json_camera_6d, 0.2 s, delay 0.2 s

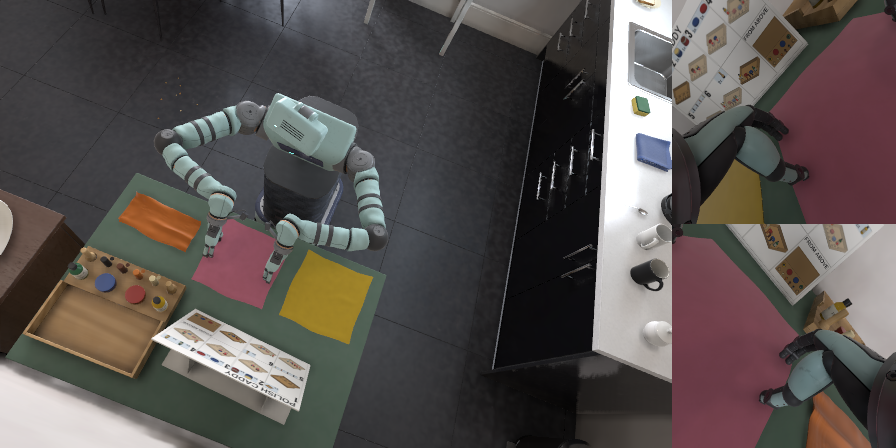R -423 81 1437, -20 44 88, -34 81 -48, 52, tips 13 7 104, 18 71 105, 4 71 105. L -227 164 1438, -20 44 88, 34 -81 48, 52, tips 13 -7 105, 18 -71 105, 3 -71 105. Base. Camera 2214, 19 -41 -89
{"right": {"position": [-0.423, 0.081, 1.437], "rotation": [0.919, 0.395, 0.010, -0.342, 0.807, -0.482], "gripper": 0.052, "thumb": [0.013, 0.007, 0.104], "index": [0.018, 0.071, 0.105], "middle": [0.004, 0.071, 0.105]}, "left": {"position": [-0.227, 0.164, 1.438], "rotation": [-0.919, -0.393, -0.011, 0.339, -0.807, 0.483], "gripper": 0.052, "thumb": [0.013, -0.007, 0.105], "index": [0.018, -0.071, 0.105], "middle": [0.003, -0.071, 0.105]}, "base": [0.000, 0.000, 0.000]}

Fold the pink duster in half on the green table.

{"right": {"position": [-0.424, 0.084, 1.444], "rotation": [0.919, 0.395, 0.011, -0.341, 0.807, -0.482], "gripper": 0.052, "thumb": [0.013, 0.007, 0.104], "index": [0.018, 0.071, 0.105], "middle": [0.004, 0.071, 0.105]}, "left": {"position": [-0.228, 0.166, 1.445], "rotation": [-0.919, -0.393, -0.011, 0.339, -0.807, 0.483], "gripper": 0.052, "thumb": [0.013, -0.007, 0.105], "index": [0.018, -0.072, 0.105], "middle": [0.004, -0.071, 0.105]}, "base": [0.000, 0.000, 0.000]}
